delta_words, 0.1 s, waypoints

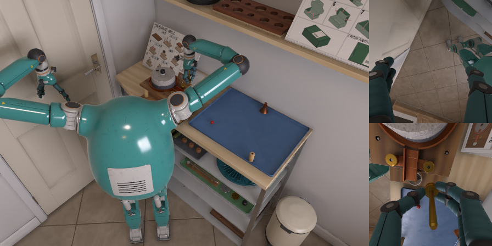R 23 1001 1283, 0 100 0, 47 0 88, 16, tips 0 -17 145, 12 16 147, -12 16 146. L -654 959 1090, 1 100 0, 97 -1 -25, 126, tips 0 75 145, 12 -74 147, -12 -74 147. Base. Camera 1198, 0 73 69, 100 0 0

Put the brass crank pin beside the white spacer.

R left 21 up 14 away 5 ccw 6 close 14t500513495i500489496m500489496 L down 1 B500500500
